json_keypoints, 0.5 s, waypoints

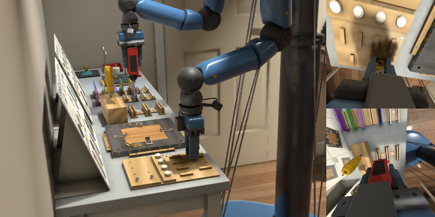R 478 -158 200, 0 0 -100, -99 -16 0, 46. L 332 314 27, 0 0 -100, 13 -99 0, 25. Base. Camera 525 1508 585, -9 -94 -33, -99 11 -5
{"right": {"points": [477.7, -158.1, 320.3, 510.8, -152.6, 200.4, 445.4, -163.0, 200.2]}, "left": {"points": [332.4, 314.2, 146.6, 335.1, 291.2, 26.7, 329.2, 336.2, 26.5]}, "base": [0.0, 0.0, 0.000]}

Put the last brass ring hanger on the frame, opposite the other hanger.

{"right": {"points": [477.6, -158.0, 321.3, 506.0, -153.3, 201.4, 450.0, -162.2, 201.2]}, "left": {"points": [339.3, 305.1, 171.5, 340.4, 294.7, 51.5, 337.8, 314.5, 51.5]}, "base": [0.1, 0.1, 0.000]}
